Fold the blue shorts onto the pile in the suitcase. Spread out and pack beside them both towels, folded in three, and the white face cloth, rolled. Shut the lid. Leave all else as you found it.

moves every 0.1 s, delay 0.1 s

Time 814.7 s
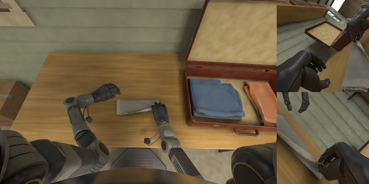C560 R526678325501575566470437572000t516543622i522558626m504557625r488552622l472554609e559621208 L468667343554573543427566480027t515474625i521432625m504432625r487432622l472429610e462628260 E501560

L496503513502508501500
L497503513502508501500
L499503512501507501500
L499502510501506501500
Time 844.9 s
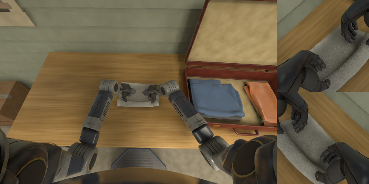C560 R522680342491598481474516595033t515523624i521570625m504570625r488571622l472572609e571627258 L485680344508598481471484406032t515477624i521430625m504429625r487429622l472427609e450630255 E501560

R500498498508500500500e495504485 L499498498507500500500
R500499498508500500500 L500498499508500500500
R500498498508500499500 L500498499508500500500
R499498498508500499500 L500499498508500500500
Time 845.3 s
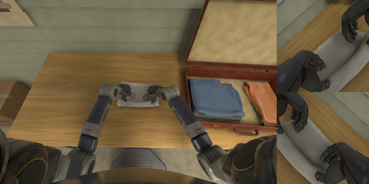C560 R522680343491599491474506596033t515523624i521570625m504570625r488571622l472572609e568629253 L485680344508599491470494405032t515477624i521430625m504429625r487429622l472427609e449631251 E501560

R500498498508500500500 L500498498509500500500
R500499498508500500500 L499498498509500500500
R500498498509500500500 L499498498509500500500
R500498498509500500500 L500498498509500500500
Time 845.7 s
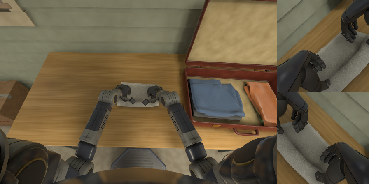C560 R521679343491600504474494596033t515523624i521570625m504570625r488571622l472572609e560630243 L484679345508600504470506405032t515477624i521430625m504429625r487429622l472427609e448631245 E501560

R500498497510500500500t500501500r500497500l500498500 L500498498509500500500t500498500i500499500r500501500l500501500
R499498497510500500500t500505500i500498500m500498500r500494500l500495500 L500498497510500500500t500499500i500501500m500501500
R500498496510500499500t500502500r500498500l500499500 L500498496510500499500t500498500i500502500m500502500r500502500l500502500
R500499496510500499500t500503500r500496500l501496500 L500499496510500499500t500496499i500501500m500501500
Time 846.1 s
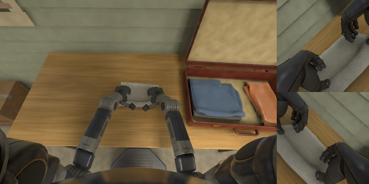C560 R521678343491598518474480594029t515526624i521569625m504569625r488567622l472569609e545629233 L485678344509598518470520407031t515476624i521430625m504430625r487430622l472428609e447630238 E501560

R500499496510500500500t500501500i500498500m500498500r499500500l501500500 L500499496510500500500t500498500i500502500m500503500r500503500l500502500
R500500496510500500500t500504500i500499500r500497500l500496500 L500500496510500500500t500498500i500501500m500501500r500502500l500502500
R500500495510500500500t500502500i500498500m500497500r500499500l500499500 L500500496511500500500t501494499i500503499m500502499r500503500l500503500
R501500495511500500500t500502500i500499500m500499500r500496500l500496500 L500500496511500500500t500501500i500499500m500501500
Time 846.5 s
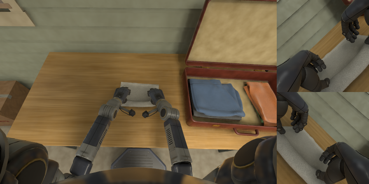C560 R521678342492594533474466590024t515528624i521567625m504567625r487565622l472567609e539627227 L485678344509594533471534411026t515473624i521432625m504432625r487433622l472431609e446629232 E501560

R501500495511500500500t500507498i500496499m500498499 L500500495510500500500t500497499i500501500m500501500r500503500l500504500
R500500495510500500500t499500500i500501500m500499500 L499500496510499500500t500500501i500500501m500502501
R500500496509500500500t500503499i500499500m500499500r500498500l500499500 L500501496510500500500t500498501i500503501m500505500r500504500l500503500
R501501497508500500500t500500501i500498501m500496501r500499500 L500501496509500500500t500498501i500504500m500505500l500502500
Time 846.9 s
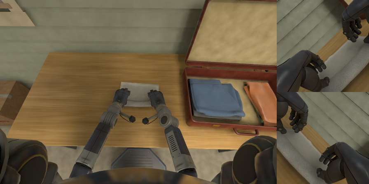C560 R522678341492587549474451583019t515531624i521566625m504565625r487562622l473564609e548626221 L484678343509587549471549418021t515470624i521433626m504435626r487437622l472435609e447627226 E501560

R501501498507500499500m500496500 L500500497507500500500t500497500i500506500r500502500
R500500498507500499500t500502501i500496500m500495500r500499500l500498500 L500500497507500500500t500496499i500503499r500504500l500504500
R499500497508500500500t500501500i500499500m500499500r500496500l500495500 L500501497508500500500t500497500i500504500m500503500r500502500l500502500
R499501496510500500500t500505498i500497499m500498499r500495500l500495500 L499501496510500500500t500497500i500501500m500501500r500503500l500504500
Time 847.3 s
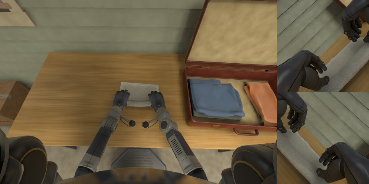C560 R522678341493582557474443578013t515533624i521562625m504560625r487561622l472562609e557627222 L485678342510581557471557423013t515467624i521438625m504438625r487440622l472438609e450627223 E501560

R499501496512500500500t500504500i500495500m500497500r500498500l500498500 L499501496511500500500t500501500i501500500m500501500l500502500
R499502496511500500500m500496500r500499500l500499500 L500502496511500500500t500499500i500501500r500503500l500503500e511499499
R499501497509500500500i500496500r500499500 L500502498510500500500t500495498i500503499m500502499
R499501499508500500500t500502499r500495500l500495500 L500501499508500500500t500496500i500504500m500504500
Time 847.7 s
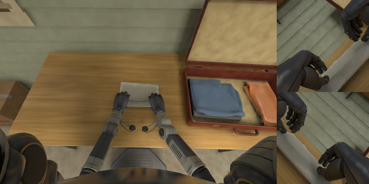C560 R522678340493571570474431568006t515537624i521558625m504557625r487557622l472559609e565627224 L485678341510571569471569433011t516465624i521440625m504440625r487443622l472441609e454626222 E501560

R499501500506499500500t500501500i500499500r500497500l500496500 L499500500506500500500t499500500i500499500m499500500r500502500l501502500
R499500501504499500500t500503499i500499500m500499500r500496500l500496500 L499500501504500500500t500496499i500502500m500501500
R500499502503500500500t500507498i500497499m500498499 L500500503503500500500t500501500i500501500r500501500l501500500
R500499503t500499500i500499500m500499500r500503500l500504500 L500500503t500497499i500503499m500502499r500499500l500499500
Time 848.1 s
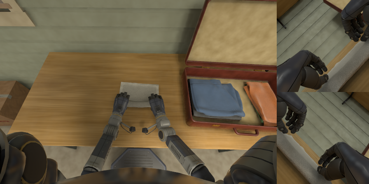C560 R521678340492565575473426562002t515539624i521556625m504556625r487553622l472554610e565627226 L484678342510565575471574439004t515461623i521442625m504442625r487445622l473443609e455626223 E501560

R500500504501500500500i500501500 L500499503501500500500t501493498i500504499m500503499
R500499504501500500500m500501501 L500499504t501489496i500505498m500503499
R500499503 L500499504t501491497
R500500503 L500500503t499507502i500497501m500498501
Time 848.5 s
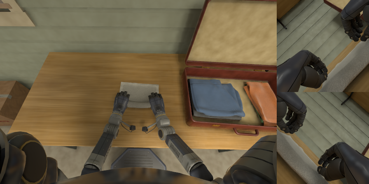C560 R522678343492564576474425561003t515538624i521556625m504556626r487556622l472558610e564628228 L485678344510564576471575440000t516455621i521445624m504445624r487444622l473442609e455627226 E501560

R500500503 L500500503t500503502i500500501m500498501
R500499503 L500499504t501497499i499503499m500501500
R500499503 L499499504t500504502i500499501m500499501
R500499504 L499499503t500502500i500499500m500499500
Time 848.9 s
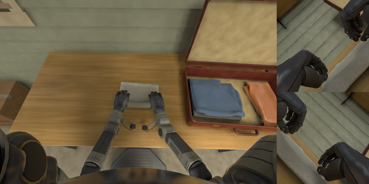C560 R522678344492564576474425561003t515538624i521556625m504556626r487556622l472558610e564628229 L485678346510564576471575440000t516457622i521445624m504445624r487444622l473442609e455628227 E501560

R500500504 L500499503t499505502i500498501m500500501
R499500503 L500499503i500501500
R499499503 L500500503
R500499503 L500500503i500501500
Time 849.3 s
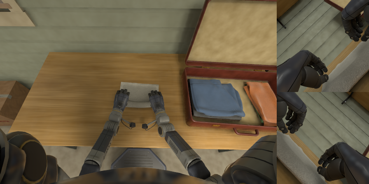C560 R521678346492564576474425561003t515538624i521556625m504556626r487556622l472558610e563629230 L484678348510564576471575440003t515463625i521444625m504444626r487444622l473442609e454628228 E501560

R500500502 L500499503
R500500502 L500499502
R500499503 L500500502
R500499503 L500500503
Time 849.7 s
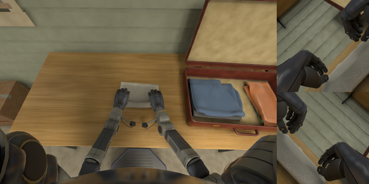C560 R522678348492564576474425561003t515538624i521556625m504556626r487556622l472558610e562629231 L485678349510564576471575440003t515463625i521444625m504444626r487444622l473442609e454628230 E501560

R500499503 L500499503
R500499502 L500499502
R500499502 L500499502
R500499502 L500499502
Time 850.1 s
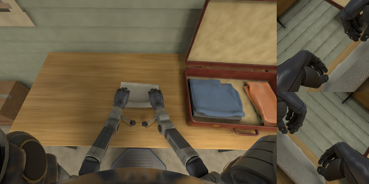C560 R522678349492564576473425561003t515538624i521556625m504556626r487556622l472558610e561629232 L485678351510564576471575440003t515463625i521444625m504444626r487444622l473442609e453629232 E501560

R500500502 L500499502
R500500502 L500500502
L500500502
R500499501 L500499501
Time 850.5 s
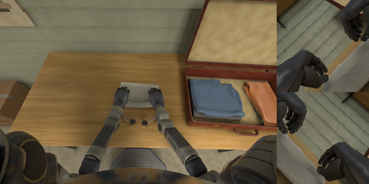C560 R522678350492564576474425561003t515538624i521556625m504556626r487556622l472558610e561629233 L485678352510564576471575440003t515463625i521444625m504444626r487444622l473442609e452629233 E501560

R500499501
L500499500
hold
hold
R500497498499500500500t500499500i500501500 L500497498499500500500m500499500r500499500l500499500
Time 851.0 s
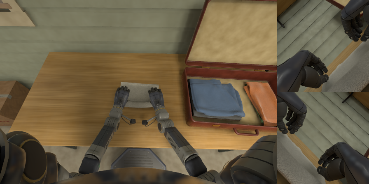C560 R522678351492564576473425561003t515538624i521556625m504556626r487556622l472558610e560629233 L485678353510564576471575440003t515463625i521444625m504444626r487444622l473442609e452629233 E501560

R500495497497500500500m500501500r500501500l501501500 L500495496497500500500i500499500
R501494496495500500500 L500494495495500500500
R500494496494500500500 L500493495495500500500t500501500m500499500r500499500l500499500
R500493495494500500500 L500493495494500500500i500499500
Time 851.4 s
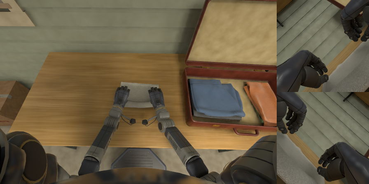C560 R522676350492568572474429565005t515537624i521557625m504557626r487557622l473559610e562629231 L485676351510568572471571436004t515463625i521444625m504444626r487443622l473441609e453628230 E501560

R500493494494500500500t500499501m500501500r500501500l500501500 L500493494493500500500i500499500m500499500r500499500l500499500
R500493493493500500500 L500493492493500500500
R500493493492500500500t500499500i500501500m500502499r500502500l500502500 L500493492493500500500t500501500i500499500m500499500r500499500l500499500
R501497491492501499500m500501500 L500495492492500500500i500499500r500499500
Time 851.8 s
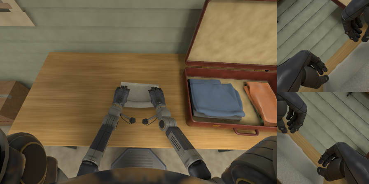C560 R522674347492576565474436572007t515536625i521557625m504558626r487558622l473560610e561628226 L485674348509575565471564429006t515464625i521443625m504443626r487442622l472440609e452628226 E501560

R500498491492500500500 L500496492492500500500i501500500r500500499
R499497493493499500500t500498500i500502500m500501500r500501500l500501500 L500496493494500500500t500502500i500498500m500498500r500498500l500498500
R499498493495499500500 L500497494495500500500
R499497495496500500500t500499500e470496493 L499499494495500500500
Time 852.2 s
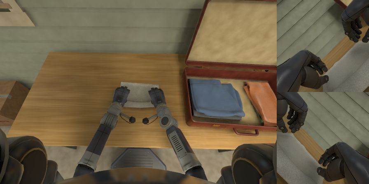C560 R522673344493583556473444579009t515535624i521559625m504559625r487560622l473562610e552627222 L485672345509582557471557423009t514465625i521441625m504441626r487441621l472439609e449627225 E501560

R499497496496500500500e468495494 L500499494495500500500
R500496497496501501500 L500499495495500500500
R500498493494500501500t500499500i500501500m500502500r500501500l500501500 L500498493494500500500t501501500i500499500m500499500r500499500l500499500
R500499489490500500500 L501498488491500500500e488500500
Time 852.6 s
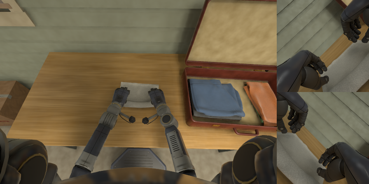C560 R521672342492585551474449582010t515534624i521560625m504559625r487560622l473562610e542625220 L484672343509586551471551419011t514466625i521440625m504440626r487440622l472438609e446627225 E501560

R501498486488500500500t500498500i500502500m500502500r500502500l500502500 L500498485488500500500t500502500i500498500m500498500r500498500l500498500
R501497484487500500500t500498500 L500498484487500500500
R500498483487500500500t500497500i500503500m500502500r500503500l500503500 L500498483487500500500t500502500i500498500m500498500r500498500l500498500
R500499483487501500500 L501498483487500500500
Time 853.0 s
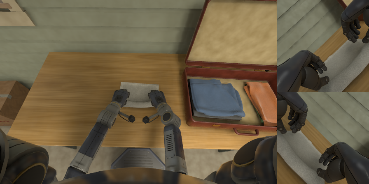C560 R521672336492593536473463589014t515532624i521561625m504561625r487562622l473564610e527621220 L484672337509593536471537412015t515468625i521438625m504438626r487438622l472436610e442627225 E501560

R500499484487500500500t500498500i500502500m500502500r500502500l500502500e477490506 L501499485487500500500t500502500i500498500m500498500r500498500l500498500
R501499485487500501500 L500499486487500500500
R501500486488500501500m500501500 L501499486488500500500
R500501485489500500500 L501501485489500500500
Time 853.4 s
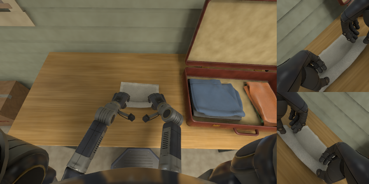C560 R521672328491599515474483595019t515530624i521564625m504564625r487564622l473566610e516616222 L484672329509598515471517406019t515470625i521436625m504436626r487436622l472434610e442627225 E501560

R501503486490500500500 L501504485489500500500
R500505486490500500500 L500505486490500501500
R500506488490500500500e493498507 L500506489491500501500
R500506492491500500500e495499509 L500506492491500500500
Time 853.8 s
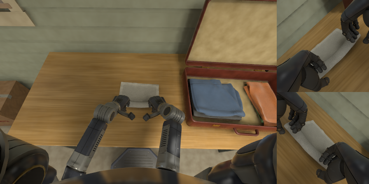C560 R521674322491600501474497597019t515530624i521564625m504564625r487564622l473567610e514615224 L484673323508600501471503404019t515470625i521436625m504436626r487436622l472433610e442627226 E501560

R500506495493500500500e498502509 L500506496492500500500
R501506498495500500500e500502506 L500506498
R501506499 L500506499498500500500
R500505499 L500505499
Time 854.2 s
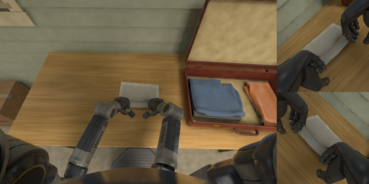C560 R521676320491599490474507596019t515530624i521564625m504564625r487564622l473567610e513616227 L484676321508599490471493405019t515470625i521436625m504436626r487436622l472433610e443628229 E501560

R500505499 L501505500
R500505501 L500504501
R501505501 L500504501
R501504501 L500504501
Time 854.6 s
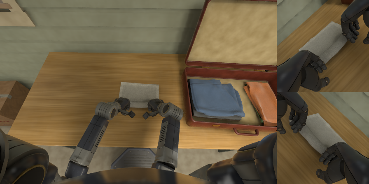C560 R521679320491599490474508596019t515530624i521564625m504564625r487564622l473567610e514617228 L484679321508599489471492405019t515470625i521436625m504436626r487436622l472433610e443628230 E501560

R500502501 L500503501
hold
hold
hold
R501500502 L501499501
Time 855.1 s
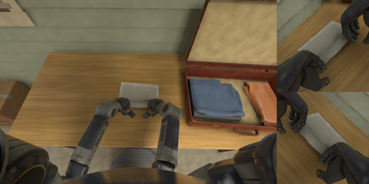C560 R521680321491599490474508596019t515530624i521564625m504564625r487564622l473567610e514617228 L484680322508599489471492405019t515470625i521436625m504436626r487436622l472433610e443628230 E501560

R501500504 L501499504
R500500505 L501500506
R500500505 L500500506
R501499505 L500499505
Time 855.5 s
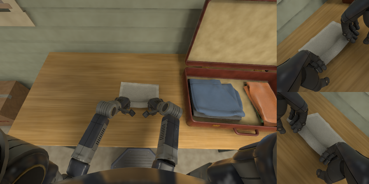C560 R521681323491599490474508596019t515530624i521564625m504564625r487564622l473567610e515618230 L484680324508599489471492405019t515470625i521436625m504436626r487436622l472433610e444629232 E501560

R501499505 L500499504
R500499505 L501499505
R500500505 L501500505
R500500505 L500500505
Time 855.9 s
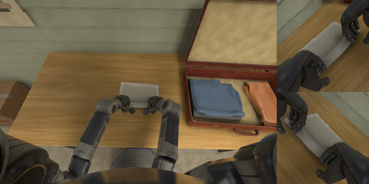C560 R521680325491599490474508596019t515530624i521564625m504564625r487564622l473567610e516619232 L484680326508599489471492405019t515470625i521436625m504436626r487436622l472433610e445629234 E501560

R501499506 L500499505
R501499506 L501499505
R500500505e499501506 L501499505
R500500505 L500499505
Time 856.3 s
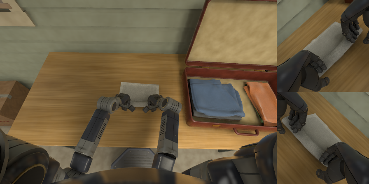C560 R522680328491599490474508596019t515530624i521564625m504564625r487564622l473567610e517620234 L484680329508599489471492405019t515470625i521436625m504436626r487436622l472433610e446630236 E501560

R500499505 L500499505
R500499505 L501500506
R501500505 L501500506
R501500505 L500499505
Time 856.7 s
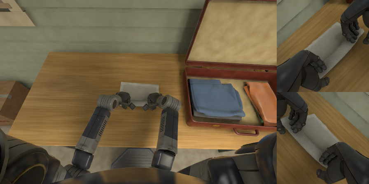C560 R521680330491599490474508596019t515530624i521564625m504564625r487564622l473567610e517621237 L484680331508599489471492405019t515470625i521436625m504436626r487436622l472433610e447630239 E501560

R500499505 L500499505
R500499505 L500499505
R501499505 L500499505
R501500505 L500500505
